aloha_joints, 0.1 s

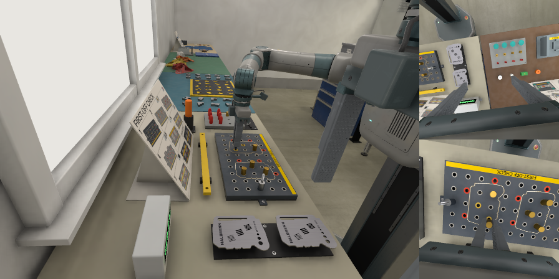R joints 89 41 -94 113 -92 86 -109, 555 -191 39, -1 0 -100, 0 100 0, 17. L joints 123 58 -101 92 108 -107 35, 570 431 313, 0 0 -100, 0 100 0, 128. Torso joints 686. Base. Camera 746 581 485, -9 -87 -49, -100 7 6
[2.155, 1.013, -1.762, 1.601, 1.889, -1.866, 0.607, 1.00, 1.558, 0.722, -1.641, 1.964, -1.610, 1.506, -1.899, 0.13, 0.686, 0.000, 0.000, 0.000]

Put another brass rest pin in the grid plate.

[2.155, 1.013, -1.762, 1.602, 1.889, -1.866, 0.607, 1.00, 1.552, 0.725, -1.644, 1.968, -1.617, 1.501, -1.898, 0.00, 0.686, 0.000, 0.000, 0.000]
